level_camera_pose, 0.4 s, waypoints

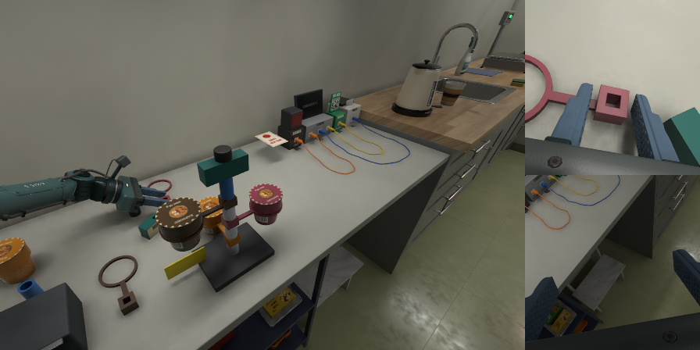R 449 140 256, 14 57 81, 99 0 -17, 110. L -298 467 555, 70 56 44, 53 0 -85, 38. Base. Head 14 34. Camera 1341, 0 57 82, 100 0 0
R612535314514557581599500483110 L426617389570556544553500415038 B500500500 E500500

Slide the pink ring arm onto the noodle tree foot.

L426617389570556544553499415000
